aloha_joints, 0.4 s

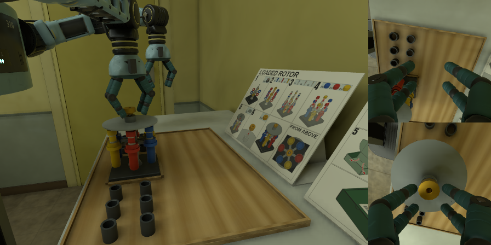R joints 97 38 -94 111 -85 88 -125, 421 -102 188, 0 0 -100, 95 30 0, 37, tips 19 -26 131, 19 27 131, -19 26 131, -19 -26 131. L joints 112 30 -109 87 -71 83 60, 517 127 228, 0 0 -100, 99 14 0, 44, tips 18 30 131, 19 -30 131, -19 -30 131, -19 30 131. Torso joints 701. Base. Camera 449 -638 301, 19 94 -28, 98 -21 -3
[1.955, 0.527, -1.911, 1.512, -1.234, 1.452, 1.046, 0.40, 0.018, 0.030, 0.131, 0.019, -0.030, 0.131, -0.019, -0.030, 0.131, -0.019, 0.030, 0.131, 1.691, 0.669, -1.639, 1.945, -1.482, 1.543, -2.179, 0.33, 0.019, -0.026, 0.131, 0.019, 0.027, 0.131, -0.019, 0.026, 0.131, -0.019, -0.026, 0.131, 0.701, 0.000, 0.000, 0.000]

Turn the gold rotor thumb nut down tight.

[1.957, 0.527, -1.910, 1.511, -1.232, 1.454, 1.046, 0.40, 0.018, 0.030, 0.131, 0.019, -0.030, 0.131, -0.019, -0.030, 0.131, -0.019, 0.030, 0.131, 1.683, 0.638, -1.629, 1.896, -1.485, 1.544, -2.878, 0.17, 0.019, -0.014, 0.131, 0.019, 0.015, 0.131, -0.019, 0.014, 0.131, -0.019, -0.014, 0.131, 0.700, 0.000, 0.000, 0.000]
